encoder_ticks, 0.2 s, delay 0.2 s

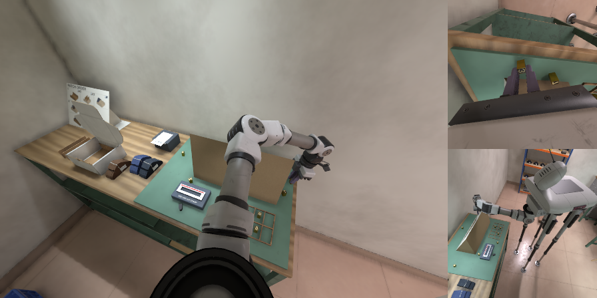R joints 17 102 119 77 74 78 12, 628 -420 863, 4 21 -98, -98 18 0, 16. Torso joints 682. Base. Head -10 43. Camera 251 -14 1479, 72 -13 -68, -17 -98 0
2247,3205,3398,2924,2885,2934,2184,16,682,0,0,2048,1934,2538

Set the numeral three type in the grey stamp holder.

2244,3214,3392,2929,2879,2941,2184,8,682,0,0,2048,1934,2538
